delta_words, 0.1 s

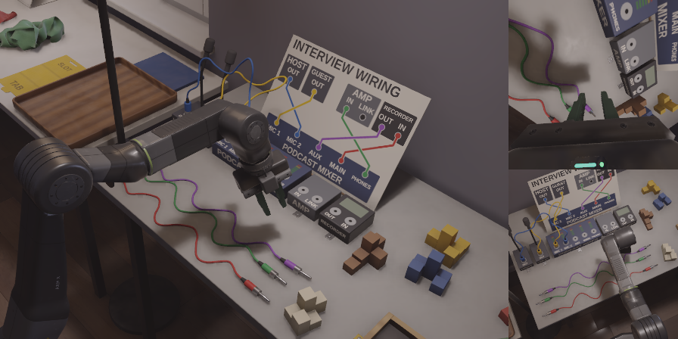R 75 872 909, 31 95 1, 87 -29 39, 29. Base. Camera 974, 2 65 76, 100 -4 0

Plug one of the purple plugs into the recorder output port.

R right 13 down 3 near 27 tipnear 8 ccw 6 B500500500
